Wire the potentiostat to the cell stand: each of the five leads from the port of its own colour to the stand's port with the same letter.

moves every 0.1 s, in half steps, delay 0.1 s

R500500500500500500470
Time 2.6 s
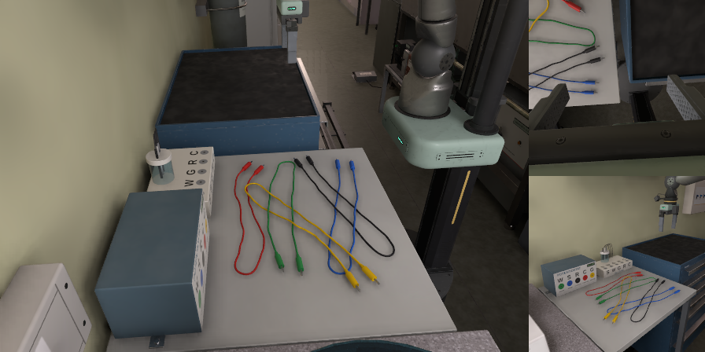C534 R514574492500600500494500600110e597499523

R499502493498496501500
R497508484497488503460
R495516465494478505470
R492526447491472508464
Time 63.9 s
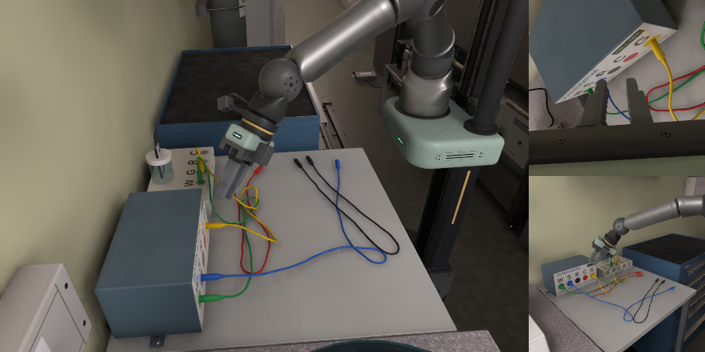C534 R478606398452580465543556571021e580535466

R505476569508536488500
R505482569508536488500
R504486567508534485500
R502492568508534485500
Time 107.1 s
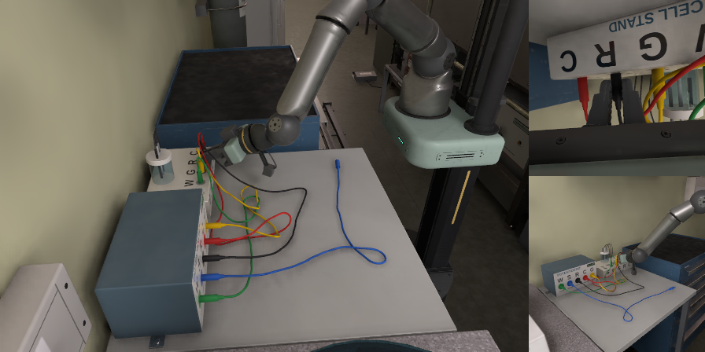C534 R458626461414544526471499404011e555536488

R500498500
hold
hold
R502498499500500500510
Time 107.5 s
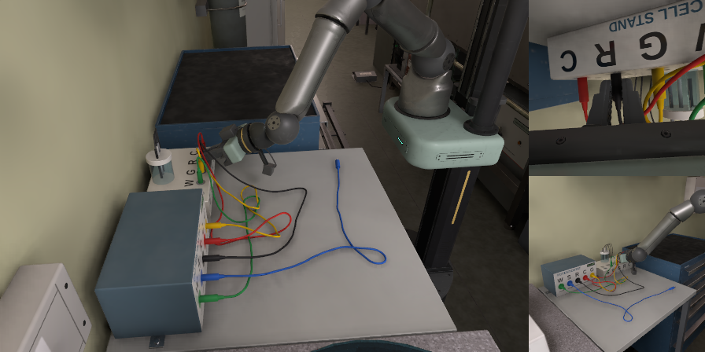C534 R458626461415546526471499404011e555535489

R502498499500500500509
hold
R500500500
hold
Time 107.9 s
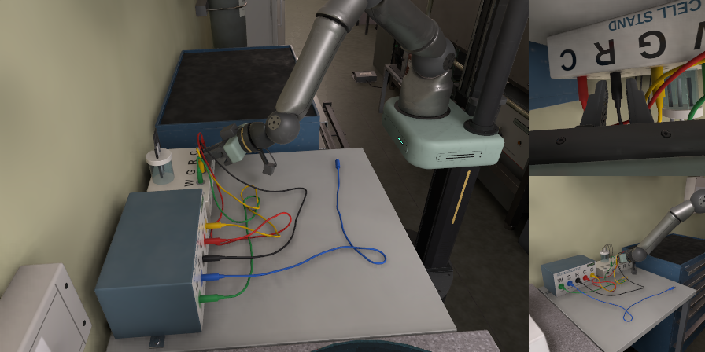C534 R458626461415546526471499404020e555535489

hold
R510488497e513488497
R523476494
R539462488500498497500
R549458487505494493500
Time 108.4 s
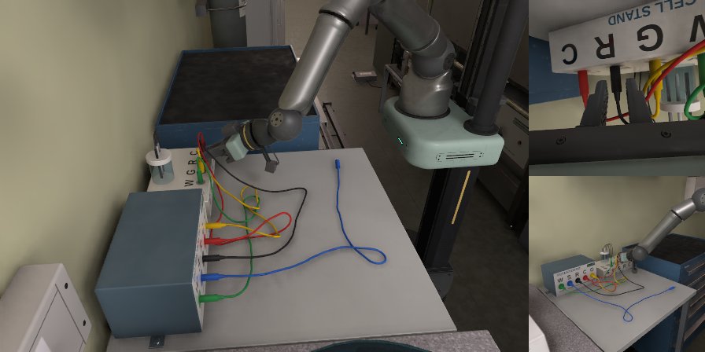C534 R462621460415547525471500404020e560531489

R554462489510486487500
R555476494513480478500
R554490499516480476500
R554500502516478476500
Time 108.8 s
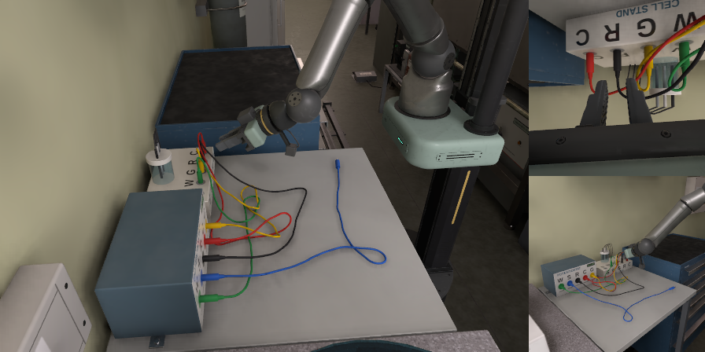C534 R473615458418554520483510402020e567521495

R552508503516478476500
R552508506516478476500
R552510503517478473500
R552510503515478474500
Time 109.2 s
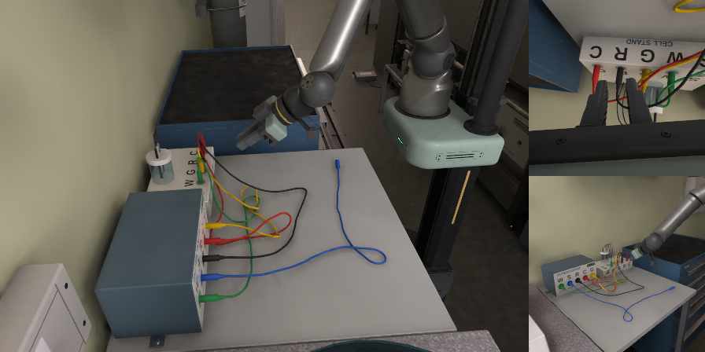C534 R485617459427566514503524403020e572515501

R551510505516478476500
R552508506516478476500
R551508505515478474500
R551508505516478476500
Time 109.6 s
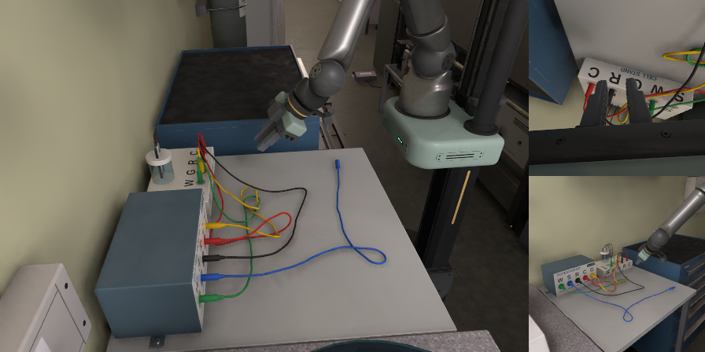C534 R496619460438577512524533409020e575511506

R551510505518478475500
R552510503518478475500
R552508506515478474500
R552508506515478474500
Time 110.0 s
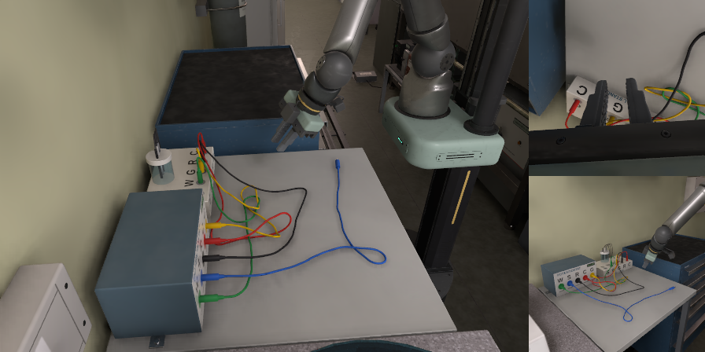C534 R508621461451586513546538420020e576509509

R551508505516478476500
R551508505516478476500
R551508505516476476500
R552508506516476476500
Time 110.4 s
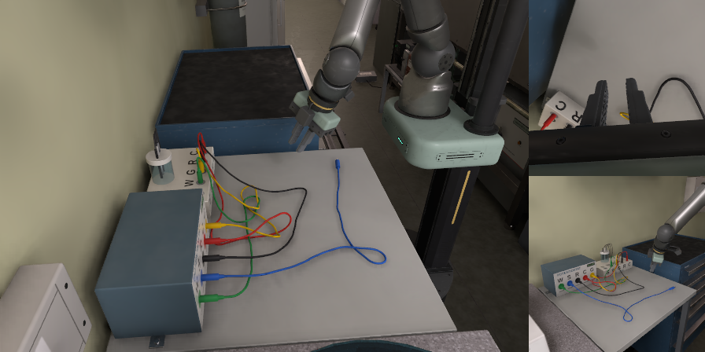C534 R519622462465592516565537434020e576509512

R552510503518478475500
R551510505517480473500
R551508505515478474500
R551508505516478476500
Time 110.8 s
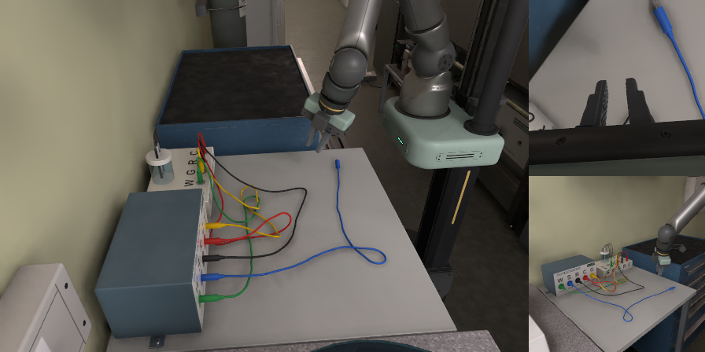C534 R531624463480595524582530451020e573510512

R551510505516478476500
R548514504516478476500
R541518505516478476500
R531522503516478476500
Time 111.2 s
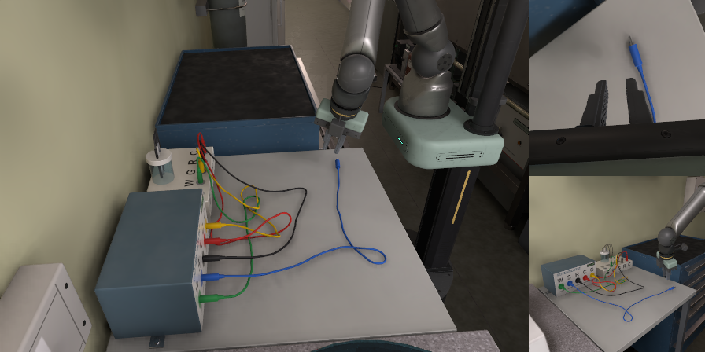C534 R542626465492594533593519469020e569513510

R517520502516478476500
R508518501516480476500
R503514500512484480500
R500508500508488485500
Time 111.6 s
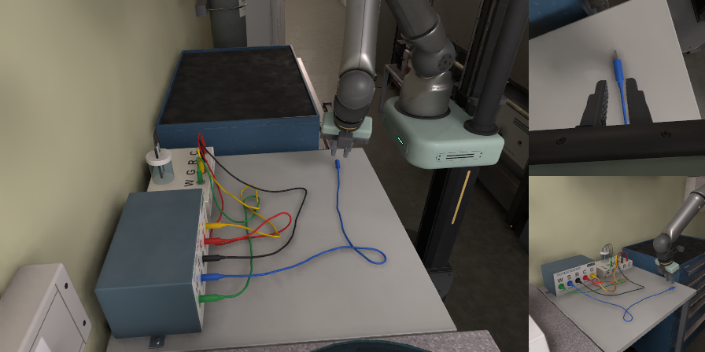C534 R545631465502590544599504486020e561520506

R500502503505492493500
R500502500
hold
hold
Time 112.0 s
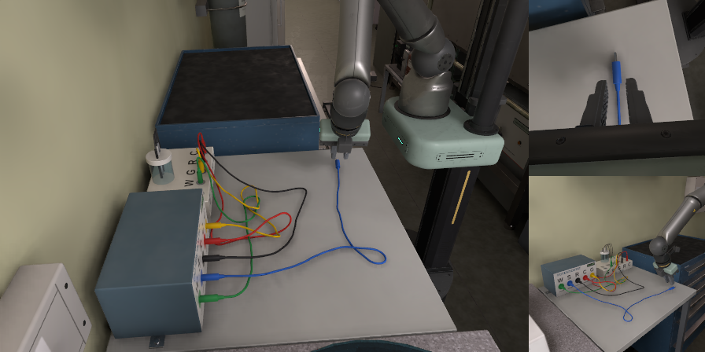C534 R545631465504588547600500491020e560522505

R499518508500502500500
R501534517
R501540520500502500500
R501534517
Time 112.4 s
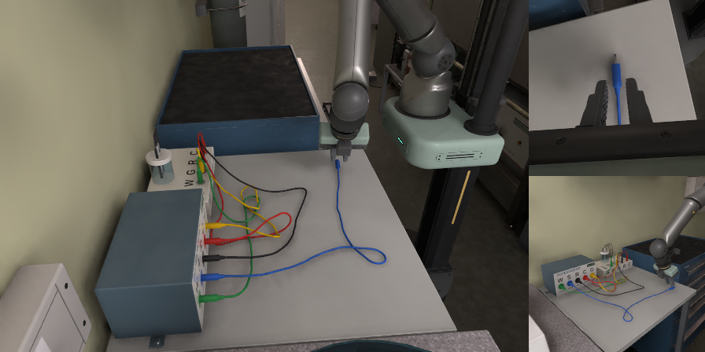C534 R545636467505588547600500490020e558524505

R502526512
R501516510
hold
R500502500
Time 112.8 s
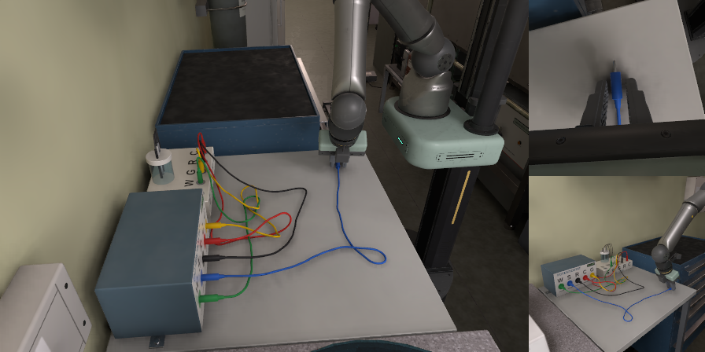C534 R545641470505588547599500490020e557525505

R500500500500500500480
R500500500
hold
hold
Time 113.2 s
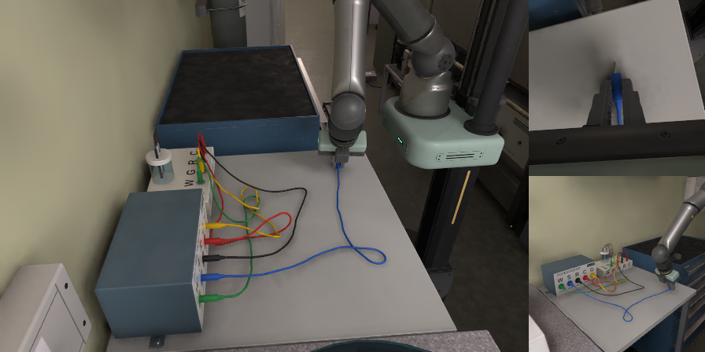C534 R545641470505588547599500490011e557525505

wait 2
R500482500
R500460500498502501500
R500438500490506506500
R499424498482508510500
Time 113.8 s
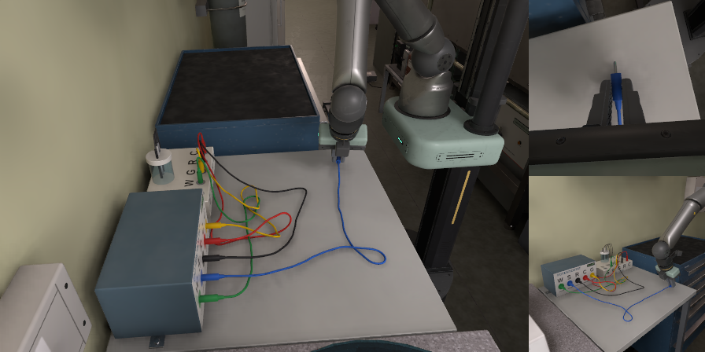C534 R545633470504590543599502488011e561519509

R492424496475510513500
R480436488470512517500
R458452481470514517500
R436468470469514516500
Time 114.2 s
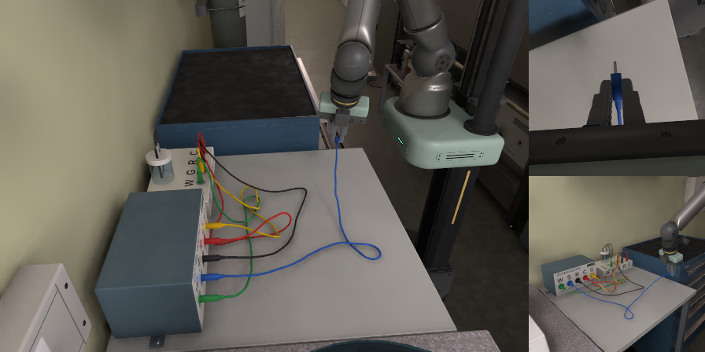C534 R540619467496597524597510478011e574508519

R418480461467514517500
R413488458469514518500
R410490455469514518500
R408490455469514518500
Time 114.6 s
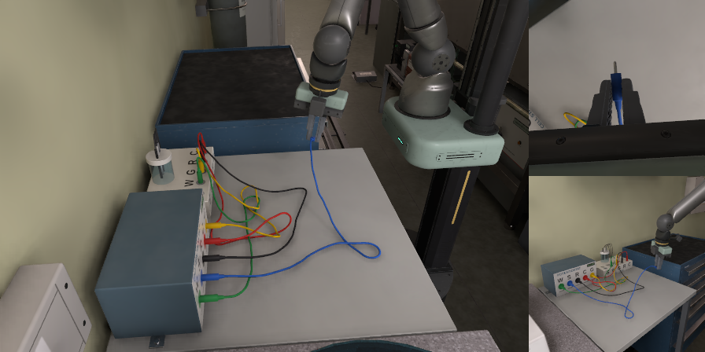C534 R522616458485599501592515464011e572509522

R409490459469512518500
R410490458469512518500
R409490456467514517500
R408490455467514517500
